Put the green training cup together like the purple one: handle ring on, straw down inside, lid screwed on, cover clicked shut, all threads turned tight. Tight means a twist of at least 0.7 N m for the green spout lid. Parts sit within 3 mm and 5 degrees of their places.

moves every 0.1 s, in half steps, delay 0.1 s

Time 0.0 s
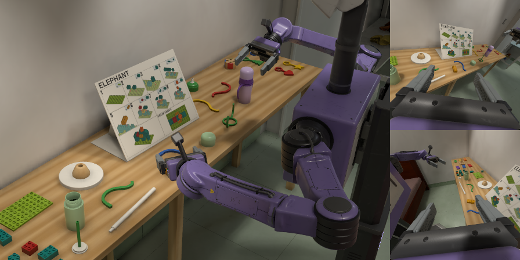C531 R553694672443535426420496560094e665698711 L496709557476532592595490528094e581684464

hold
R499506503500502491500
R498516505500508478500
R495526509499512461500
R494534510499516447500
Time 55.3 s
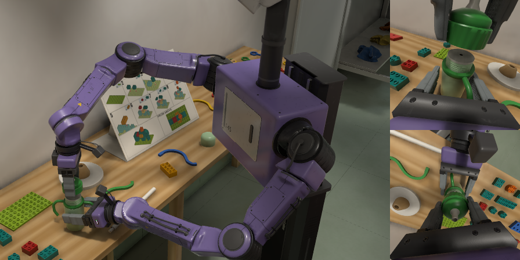C531 R421745561500600500502500400057e455675636 L419766562409526532534500594071e538736500

L502498499500500500460
L500500500500500500460
L501500502500500500490
L501500502500500500490
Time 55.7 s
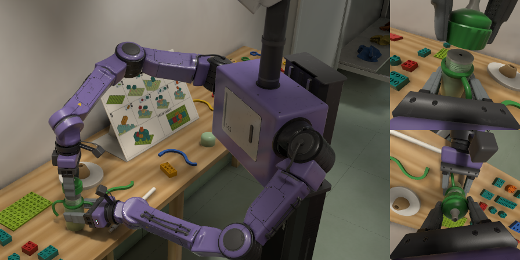C531 R421745561500600500502500400057e455675636 L419766561409526532534501594056e539736500

L501500502500500500490
hold
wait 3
R500518500
R500534500
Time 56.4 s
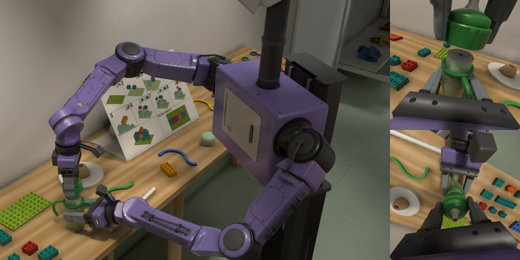C531 R421745561500600500502500400057e455675636 L419766562409526532534501594056e539736500

R500548500
R500546500
R500534500501502502500
R500524500501506502500
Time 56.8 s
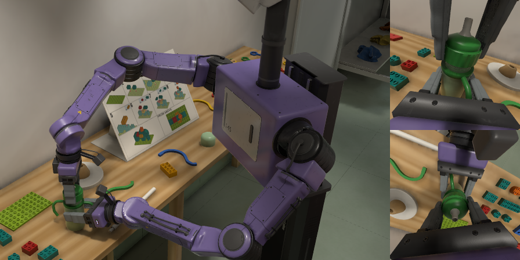C531 R421752561500600500502500400057e455679636 L419766562409526532533501594056e539736500

R500514500500532500500 L500500500
R500504500500566500500
R500504500500602500500
R500504500500624500500
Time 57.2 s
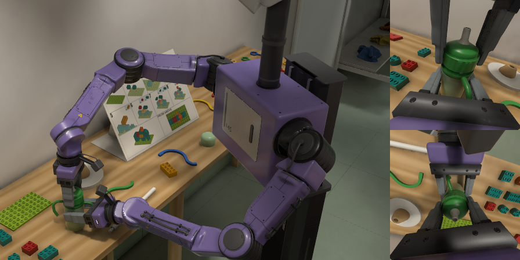C531 R421754561499600500479500402057e454680635 L419766562409526532534500594056e539736500

R500504500500636500500
R500504500500640500500
R500504500500642500500
R500504500500642500500
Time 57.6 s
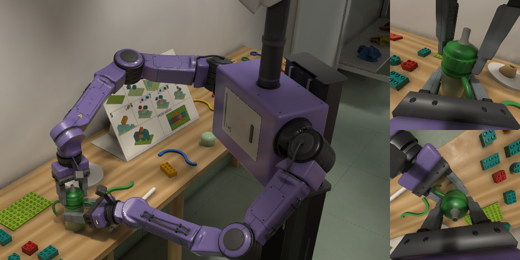C531 R421754561499600501416500446057e454681635 L419766562409526532534500594056e538736500

R500504500500642500500e498516501
R500504500500640500500
R500504500500642500500
R499504498500642500500
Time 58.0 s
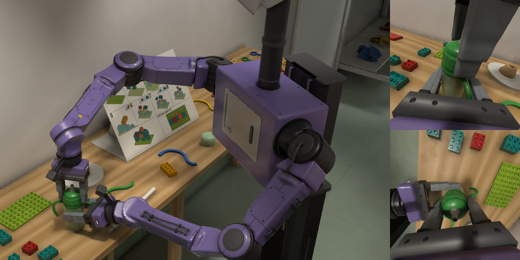C531 R421754561500600501403500526057e454683636 L419766562409527532534500594056e538736500

R499504498500642500500
R499504498500642500500
R500504500500642500500
R500504500500642500500e498522505
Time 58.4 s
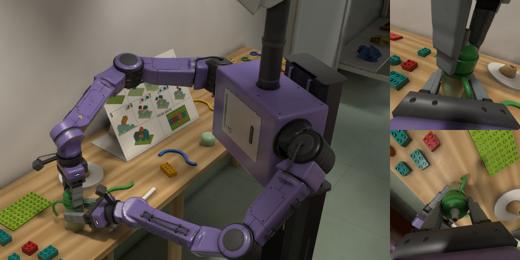C531 R421754561500600501455499589057e454685636 L419766562409527532534500594056e538736500

R500504500500640500500
R500504500500640500500
R500504500500642500500
R500504500500642500500
